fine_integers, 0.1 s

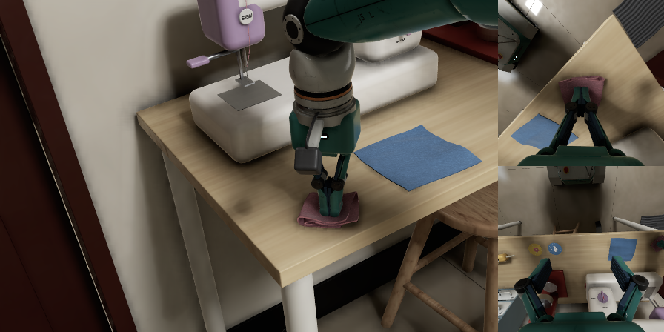R 549 24 989, 0 0 -100, 0 100 0, 96. L 629 373 768, -1 0 -100, 74 68 0, 0. Camera 134 689 1214, 77 -33 -54, -47 -87 -13
54943,2381,98876,2,-31404,-10,9599,62872,37346,76811,-12587,-28708,-25,0

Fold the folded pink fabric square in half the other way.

54998,2430,98869,2,-31408,-7,9600,62800,37390,76460,-9236,-29952,-21,23
